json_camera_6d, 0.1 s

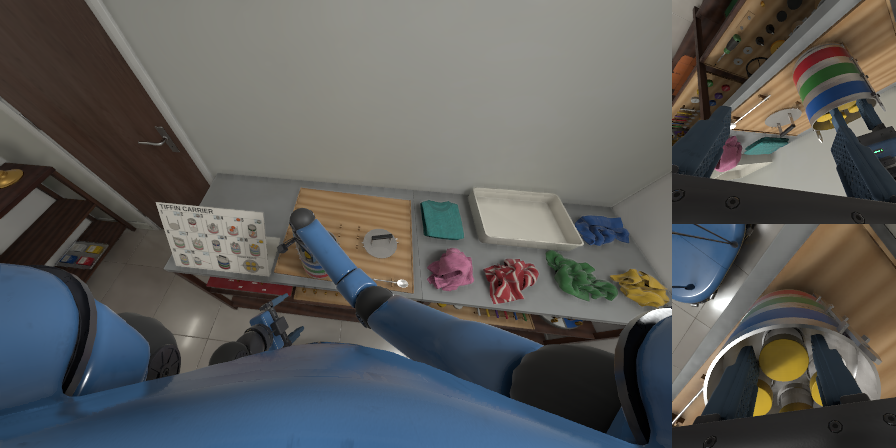R -100 112 864, 1 55 84, -69 -60 40, 50. L -134 264 663, 36 -7 93, -47 -88 12, 94. Base. Camera 940, 0 -55 -84
{"right": {"position": [-0.100, 0.112, 0.864], "rotation": [-0.722, 0.581, -0.376, -0.692, -0.602, 0.399], "gripper": 0.050}, "left": {"position": [-0.134, 0.264, 0.663], "rotation": [-0.807, 0.477, 0.348, -0.468, -0.876, 0.116], "gripper": 0.094}, "base": [0.000, 0.000, 0.000]}

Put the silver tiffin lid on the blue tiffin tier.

{"right": {"position": [-0.099, 0.107, 0.858], "rotation": [-0.722, 0.581, -0.376, -0.692, -0.601, 0.399], "gripper": 0.050}, "left": {"position": [-0.134, 0.264, 0.663], "rotation": [-0.807, 0.478, 0.347, -0.468, -0.876, 0.116], "gripper": 0.094}, "base": [0.000, 0.000, 0.000]}
